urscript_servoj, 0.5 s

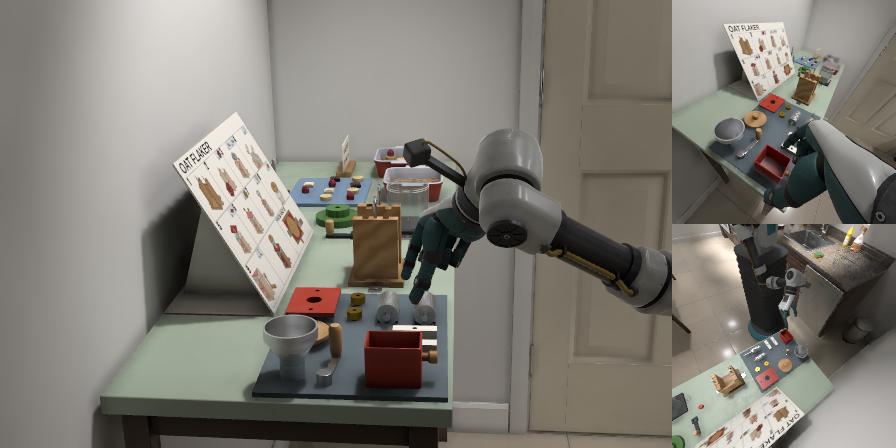R joints 20 1 101 -38 -99 93, 490 -350 174, 43 -3 -90, -14 -99 -3, 46, tips 15 5 125, 15 87 126, 7 44 74, -10 40 66, -21 39 59. Torso joints 445. Base. Camera 785 665 609, -18 -93 -32, -98 20 -4
servoj([0.3470, 0.0217, 1.7582, -0.6604, -1.7288, 1.6258])
rq_move(134)
set_thumb([0.015, 0.005, 0.125])
set_index([0.015, 0.087, 0.126])
set_middle([0.007, 0.044, 0.074])
set_ring([-0.010, 0.040, 0.066])
set_little([-0.021, 0.039, 0.059])
set_torso([0.445])
set_base([0.000, 0.000, 0.0000])

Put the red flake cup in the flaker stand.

servoj([0.2205, 0.0786, 1.6897, -0.6980, -1.6219, 1.9150])
rq_move(129)
set_thumb([0.015, 0.004, 0.125])
set_index([0.015, 0.089, 0.125])
set_middle([0.006, 0.044, 0.075])
set_ring([-0.010, 0.040, 0.065])
set_little([-0.021, 0.039, 0.060])
